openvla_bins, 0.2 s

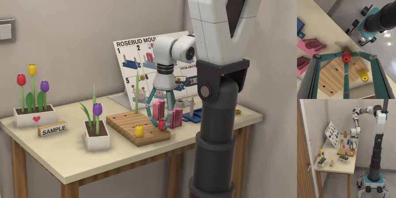R 51 94 1816, -4 93 36, -62 26 -74, 28, tips 0 -20 199, 17 10 200, -18 10 199. Camera 785, 4 -93 -36

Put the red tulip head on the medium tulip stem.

128 114 123 128 127 127 19 128 129 128 125 126 126 131 127 127
